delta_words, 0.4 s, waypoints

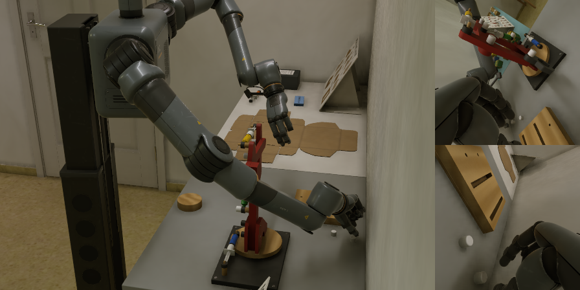R 380 857 1345, 52 85 1, 26 -17 95, 13, tips 17 26 123, 25 67 125, 6 44 75, -13 40 66. L 200 685 1589, 41 91 -10, 17 4 99, 30, tips 17 -23 123, 26 -70 125, 6 -70 124, -13 -40 66. Base. Camera 907, -1 41 91, 100 1 0

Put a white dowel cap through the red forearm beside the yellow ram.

R down 5 away 1 tipaway 0 close 1t500500500i500500500m500500500r500500500 L right 0 close 1t500501500i500500500m500500500r500500500 B500500500
